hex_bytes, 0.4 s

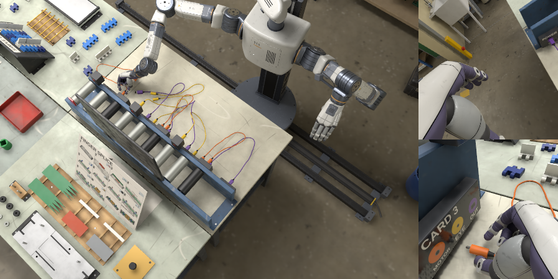R -519 1852 1048, -32 80 -51, -84 1 54, 15, tips 15 25 124, 15 68 126, 6 44 74, -10 41 66, -21 39 60. L 392 1463 657, 0 100 0, 52 0 85, 96, tips 15 12 123, 21 -106 124, 4 -106 125, -13 -107 122, -28 -104 102. Base. Camera 1880, -3 93 38, 100 3 0

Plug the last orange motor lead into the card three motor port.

7A48008A47E27F3803EE37FD82980080E7C77F9800800800800800800800800800800800800800800800000800800800800800800800800800800800800800800800800800800
